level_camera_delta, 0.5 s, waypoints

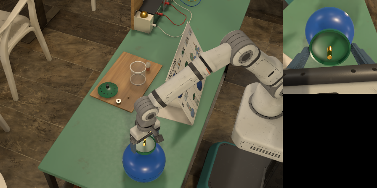R 30 1219 775, 0 100 1, -79 0 -62, 96. Base. Camera 1414, 1 76 64, 100 -1 0

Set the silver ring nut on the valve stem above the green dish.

R500484501500500500510 B500500500
